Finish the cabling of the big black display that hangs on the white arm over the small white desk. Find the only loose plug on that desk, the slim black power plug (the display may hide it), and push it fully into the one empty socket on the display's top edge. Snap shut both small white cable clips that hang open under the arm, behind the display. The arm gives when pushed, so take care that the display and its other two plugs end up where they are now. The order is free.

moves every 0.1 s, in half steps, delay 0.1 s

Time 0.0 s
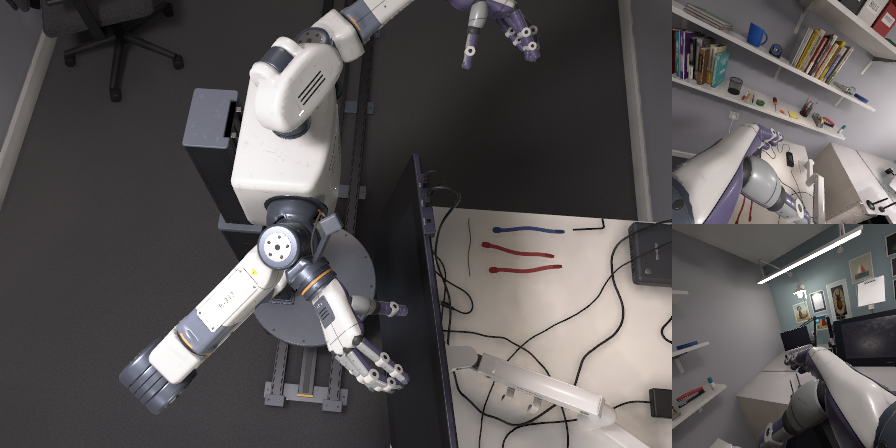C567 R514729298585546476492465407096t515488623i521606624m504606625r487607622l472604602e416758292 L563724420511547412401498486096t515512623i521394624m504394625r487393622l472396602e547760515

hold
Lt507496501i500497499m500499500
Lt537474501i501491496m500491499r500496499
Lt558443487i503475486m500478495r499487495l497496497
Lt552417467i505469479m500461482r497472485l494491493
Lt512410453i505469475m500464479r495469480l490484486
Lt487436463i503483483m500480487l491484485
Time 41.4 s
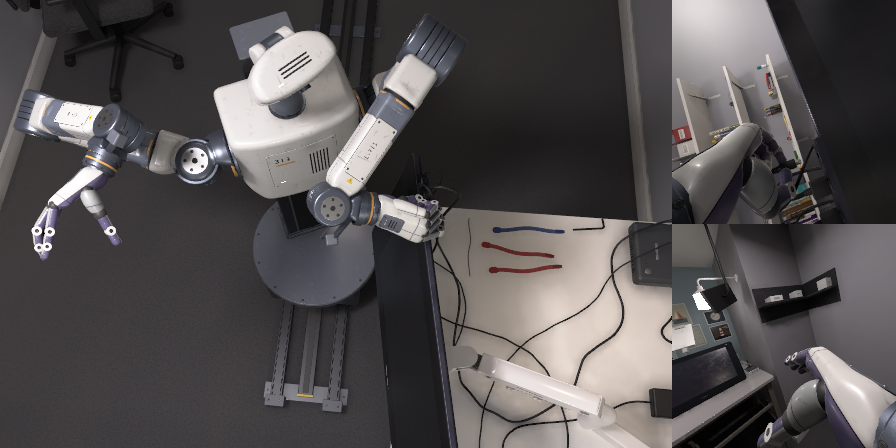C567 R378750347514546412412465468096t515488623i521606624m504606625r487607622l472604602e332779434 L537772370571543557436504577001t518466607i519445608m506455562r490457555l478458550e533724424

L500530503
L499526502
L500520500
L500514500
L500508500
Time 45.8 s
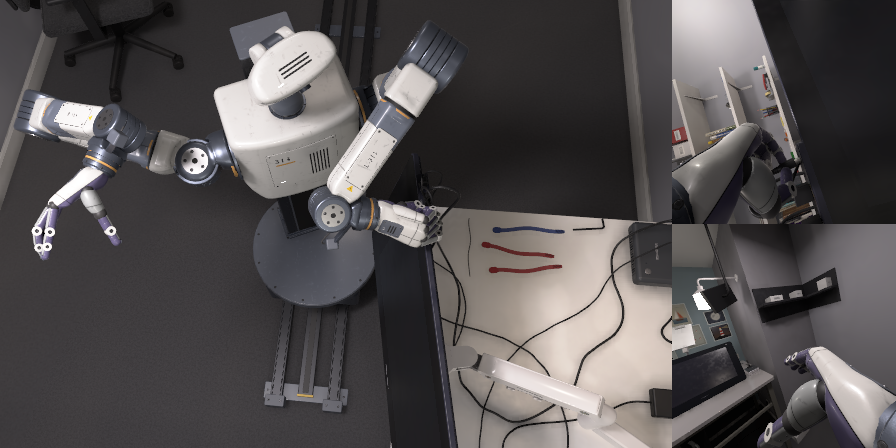C567 R378750347514546412412465468096t515488623i521606624m504606625r487607622l472604602e332779434 L537779371571543557436504577001t519466606i519445608m506455563r490457555l478458550e534725421

Lt501492496i502508495
hold
hold
Li500509495
hold
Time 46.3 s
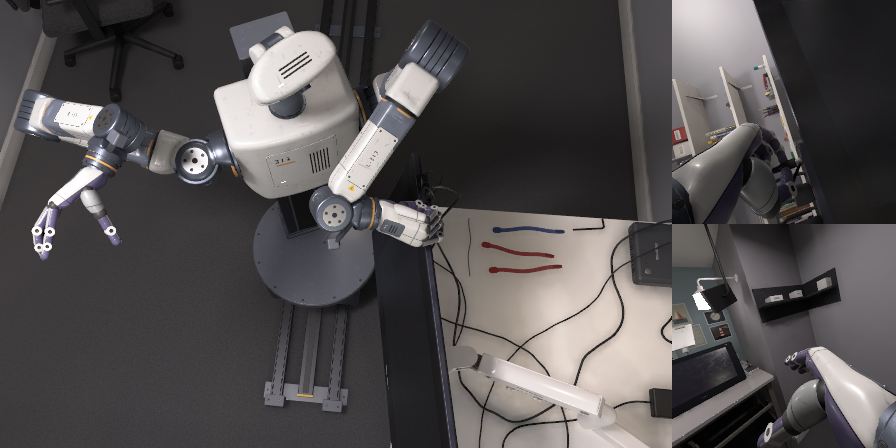C567 R378750347514546412412465468096t515488623i521606624m504606625r487607622l472604602e332779434 L537779371571543557436504577001t519466606i520445608m506455562r490457555l478458550e534725421

hold
hold
hold
hold
hold
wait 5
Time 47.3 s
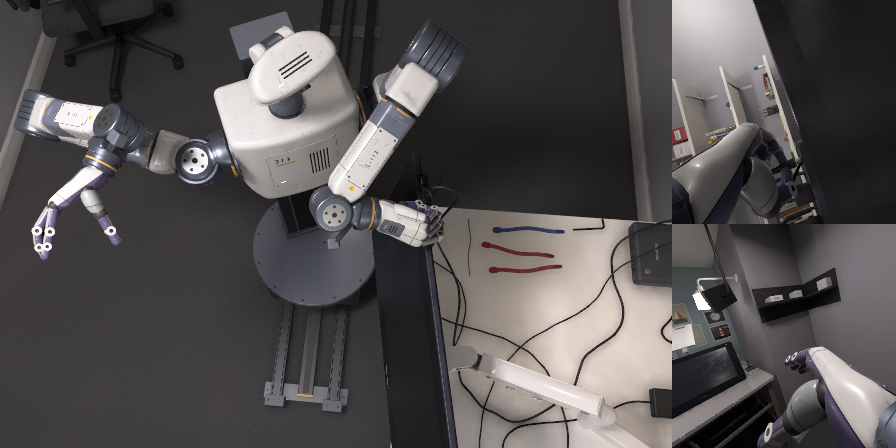C567 R378750347514546412412465468096t515488623i521606624m504606625r487607622l472604602e332779434 L537779371571543557436504577001t520466606i519445608m506455562r490457555l478458550e534725421

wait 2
L499500502
L496500502
L495500503
hold
L499504502
L500508500
hold
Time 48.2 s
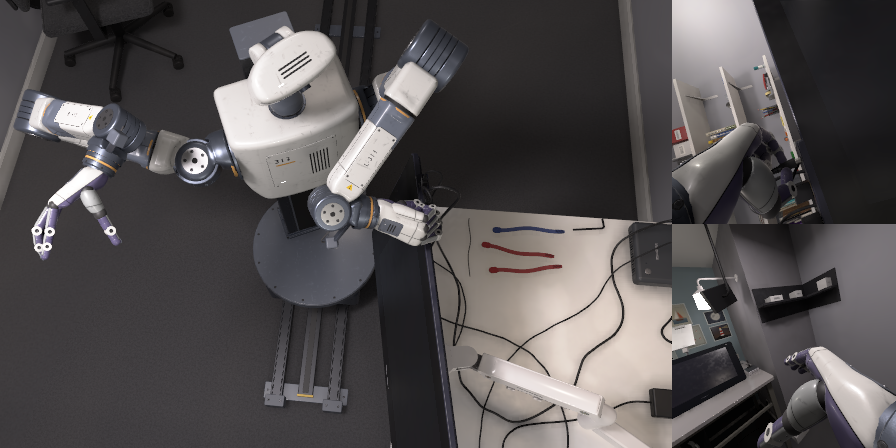C567 R378750347514546412412465468096t515488623i521606624m504606625r487607622l472604602e332779434 L536779371571543557436504577001t520466606i519445608m506455562r490457555l478458550e534724421

hold
Lt500491495i502511493m500500501
Lt500489494i502512492
Lt501487493i503514491
Lt501489494i503512492
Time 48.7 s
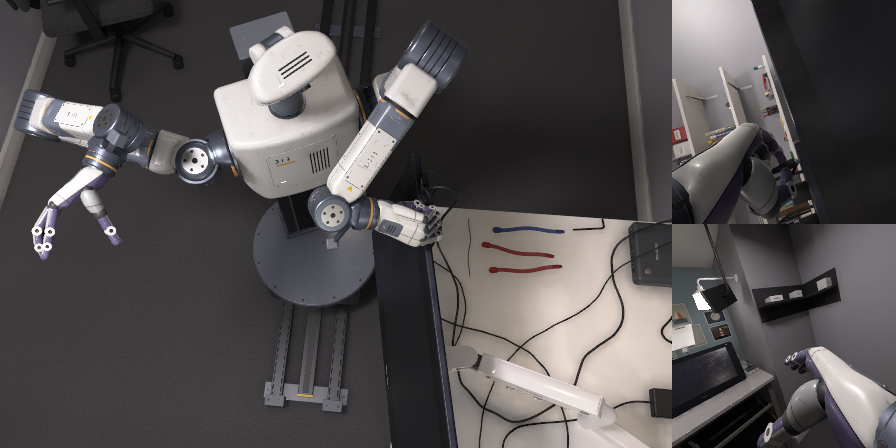C567 R378750347514546412412465468096t515488623i521606624m504606625r487607622l472604602e332779434 L536780371571543557436504577001t519466606i519445608m506455563r490457555l478458550e534725421

Lt501487493i502514491
L500502500t501491496i502510494m500500499
L501504498t501493497i502509495
L501508498t501491496i502511494
L501510498t501489494i502512492
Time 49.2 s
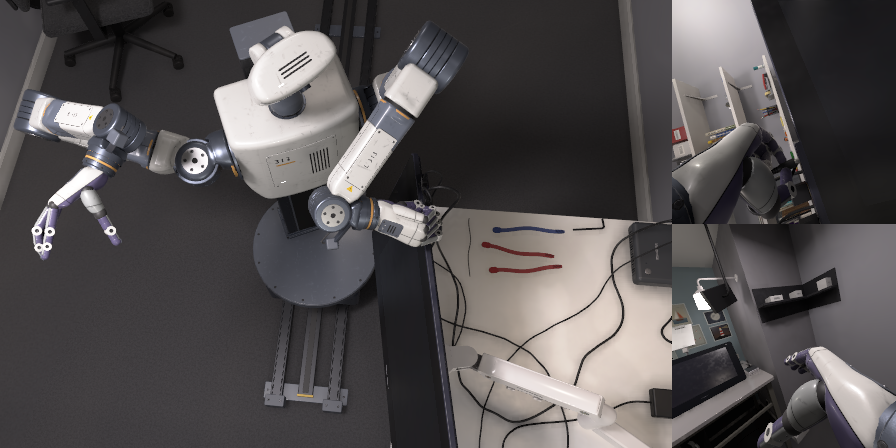C567 R378750347514546412412465468096t515488623i521606624m504606625r487607622l472604602e332779434 L537780371571543557436504577001t519466606i519445608m506455562r490457555l478458550e534725421

L500510500t501487493i502514491m500500501
L498510499t502485492i502516489
L498510499t503483491i502518487e491498498
L498508499t504482490e493498499
L500508500
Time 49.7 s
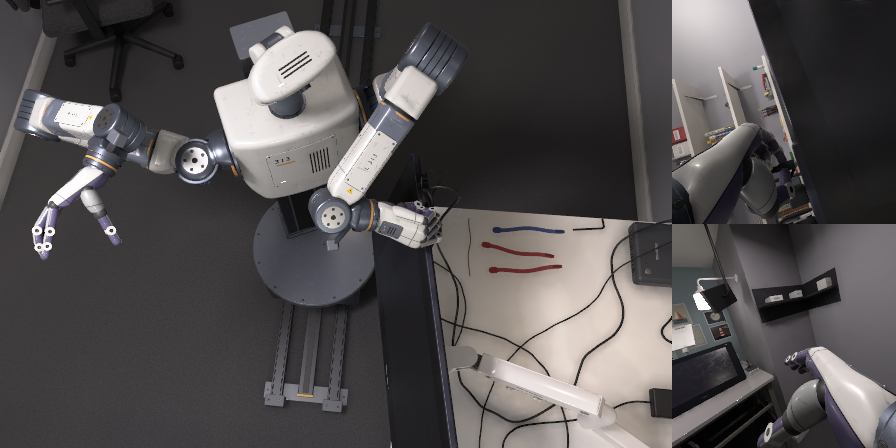C567 R378750348514546412412465468096t515488623i521606624m504606625r487607622l472604602e332779434 L537781371571543557436504577001t517466606i519445608m506455563r490457555l478458550e533725420

hold
L502508501
hold
L502506501
L502506501
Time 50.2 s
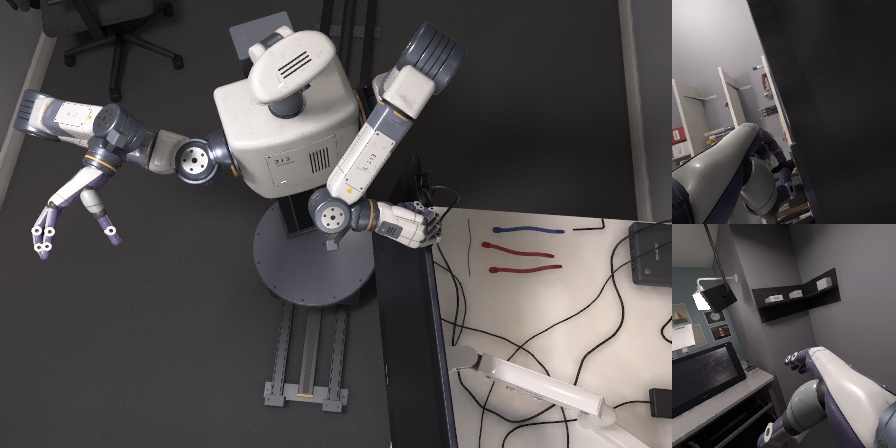C567 R378750347514546412412465468096t515488623i521606624m504606625r487607622l472604602e332779434 L536782371571543557436504577001t518466606i519445608m506455563r490457555l478458550e533725420

hold
hold
L500504500
L500506497
hold
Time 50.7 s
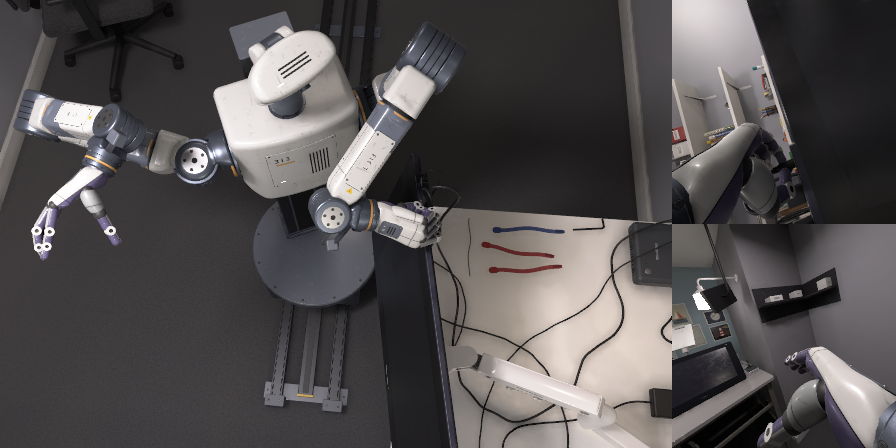C567 R378750347514546412412465468096t515488623i521606624m504606625r487607622l472604602e332779434 L536782371571543557436504577001t518466606i519445608m506455563r490457555l478458550e533725420

hold
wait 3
L501502498
L501498498
hold
hold
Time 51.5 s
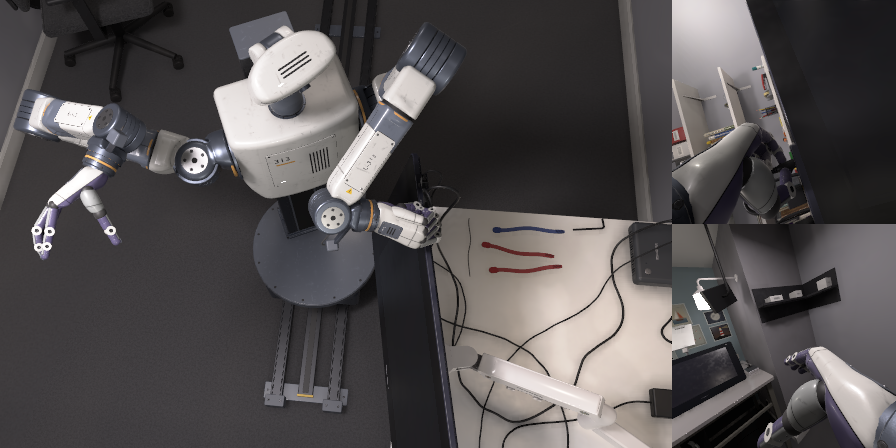C567 R378750347514546412412465468096t515488623i521606624m504606625r487607622l472604602e332779434 L536782371571543557436503577001t518466606i519445608m506455563r490457555l478458550e533725420

hold
L500498500
L500496500
hold
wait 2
L500500500500500500500
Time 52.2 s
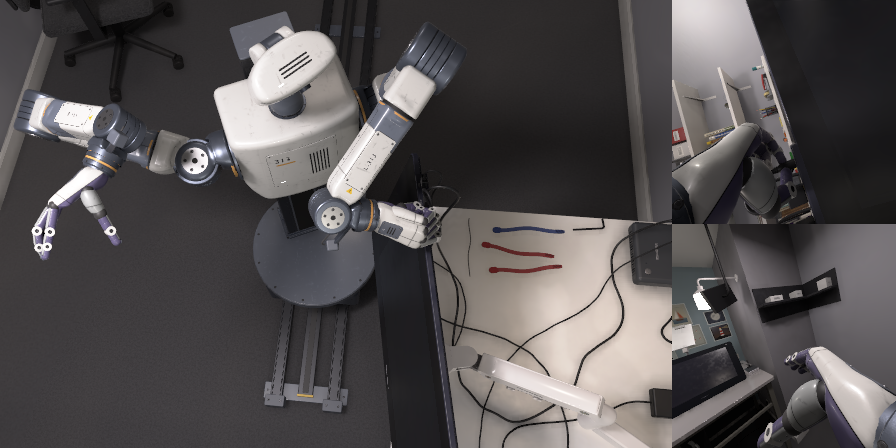C567 R378750347514546412412465468096t515488623i521606624m504606625r487607622l472604602e332779434 L536782371571542557436503577001t519466607i519445608m506455563r490457555l478458550e533725421

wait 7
Lt502487493i503512492
Lt501496498i501504498
Lt500501500i500499500
Lt500504500i500497500
Lt500506500i499494500r500500501
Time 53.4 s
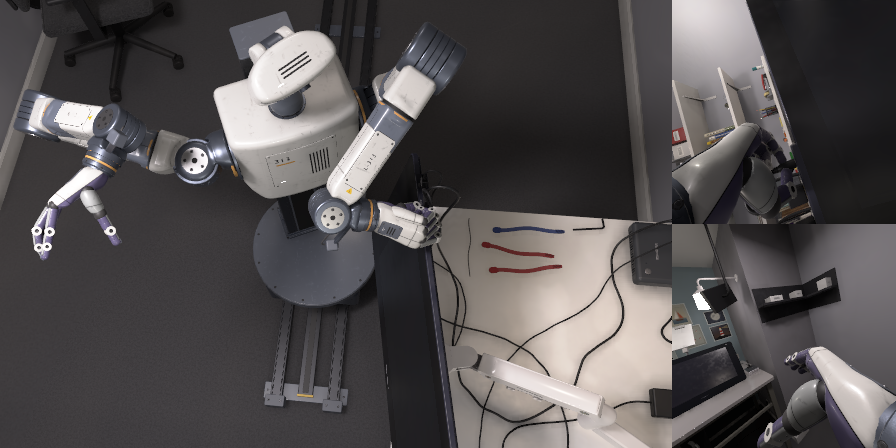C567 R378750347514546412412465468096t515488623i521606624m504606625r487607622l472604602e332779434 L536782371571542557436503577003t519467607i519444608m506455563r490457555l478458550e533725420

Lt499507501i499491500m500501505r500501502l500501501
Lt499502500i499493500m500502507r500502506l501502505
Lt499498500i500497500m500501508r500503506l501502507
L497498498t499497499m500500506r500501506l501502506
L484488488m500500504r500501504l500500503
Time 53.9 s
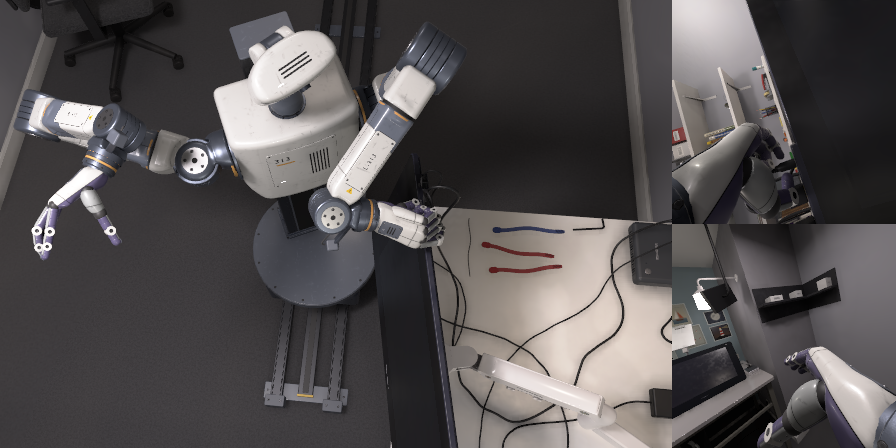C567 R378750347514546412412465468096t515488623i521606624m504606625r487607622l472604602e332779434 L536782371571542557436503577011t518472607i518435608m506457570r490460561l478460556e533725420

L472476478t499501500i499499500m500500503r500499503l500500502
L461466469t500501500r500500502
L458458466t500503500i500497500r500500502e456498488
L455452464i500497500e444496494
L451444461t500505500i500496500l501501501e434498496
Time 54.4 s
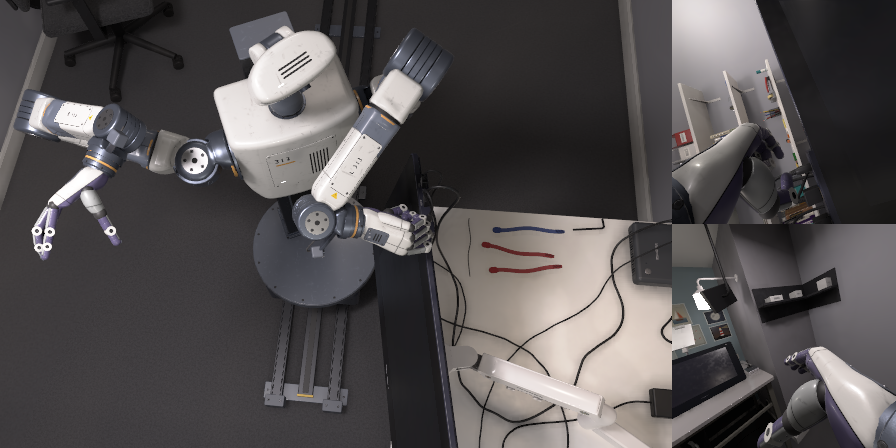C567 R378750347513546412412465468096t515488623i521606624m504606625r487607622l472604602e332779434 L529774365571542557436503577013t517472607i517434608m506457574r490460566l478460559e527725418

L450440460e430502495
L453442463e433504495
L469464475e457502496
L487486490
hold
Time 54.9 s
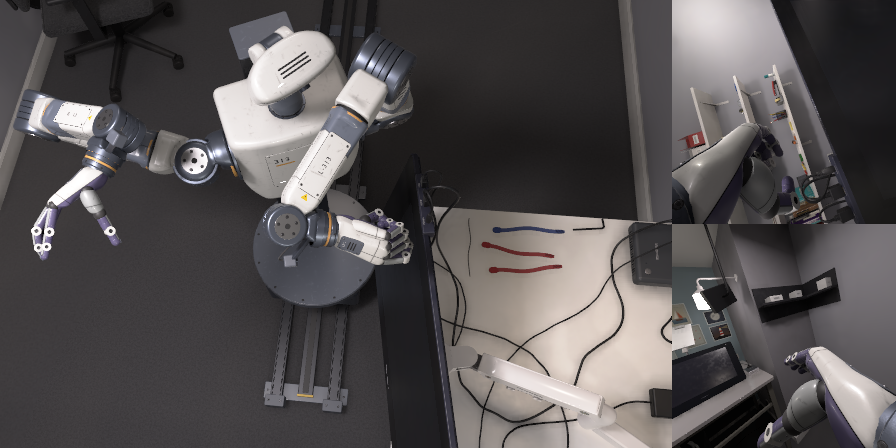C567 R377750347513546412412465468096t515488623i521606624m504606625r487607622l472604602e332779434 L518762357570542557436503577018t517477607i517430608m506457574r490460566l479461560e512725416

hold
hold
hold
hold
hold
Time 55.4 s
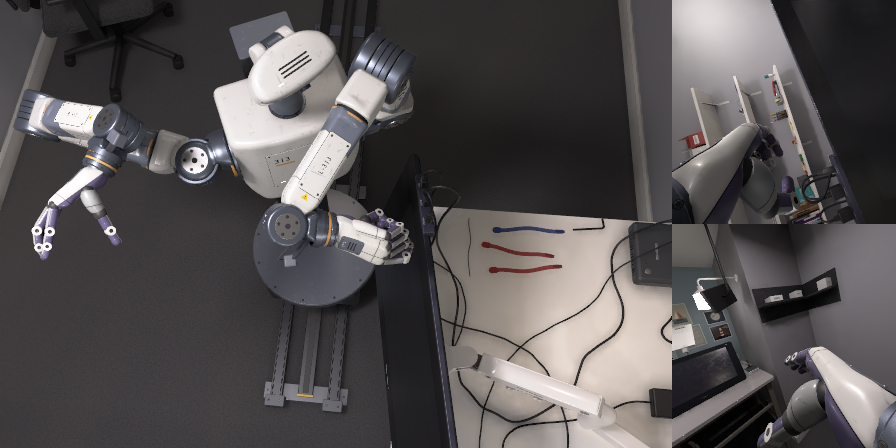C567 R378750347514546412412465468096t515488623i521606624m504606625r487607622l472604602e331779434 L519762357571542557436503577018t517477607i517430608m506457574r490460566l479461560e512725416

hold
hold
hold
hold
hold
hold
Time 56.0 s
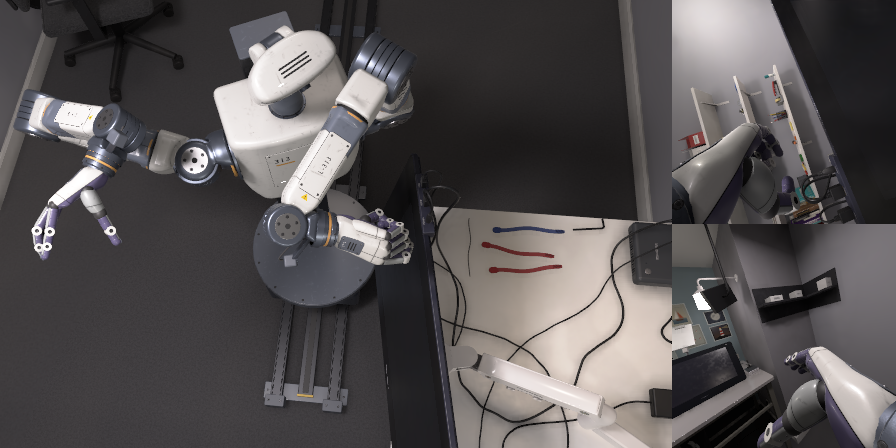C567 R378750347514546412412465468096t515488623i521606624m504606625r487607622l472604602e331779433 L519763357571542557436503577018t517477607i517430608m506457574r490460566l479461560e512725416

hold
hold
hold
hold
hold
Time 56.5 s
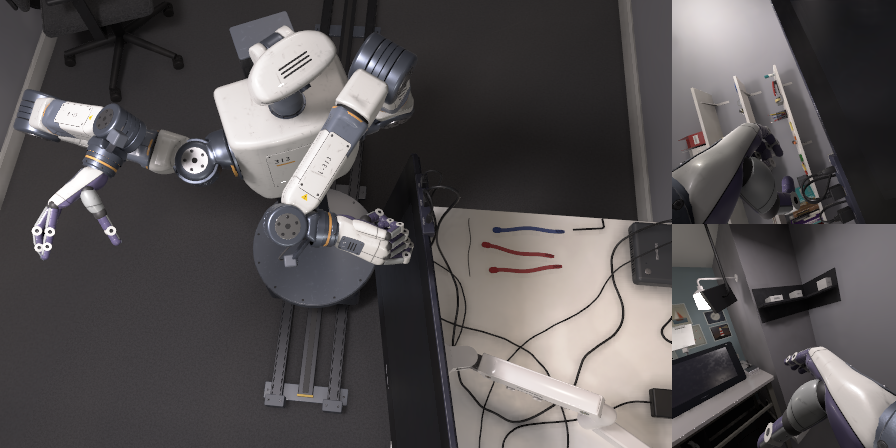C567 R378750347514546412412465468096t515488623i521606624m504606625r487607622l472604602e331779433 L519763357571542557436503577018t517477607i517430608m506457574r490460566l479461560e512725416

done
